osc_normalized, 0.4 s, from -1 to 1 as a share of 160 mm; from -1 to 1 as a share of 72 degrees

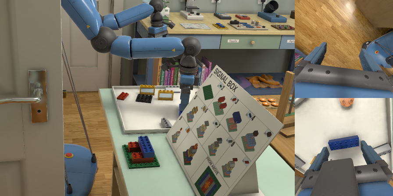R 620 -254 54, 0 0 -100, -6 -100 0, 94. L 522 342 81, 14 0 -99, -68 -73 -10, 94. Base. Camera 470 -1627 673, 0 91 -41, 100 3 7

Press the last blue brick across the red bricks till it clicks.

[0.000, 0.003, -0.083, 0.000, 0.000, 0.007, -1.00, 0.000, 0.000, 0.000, 0.000, 0.000, 0.000, -1.00, 0.000, 0.000, 0.000]
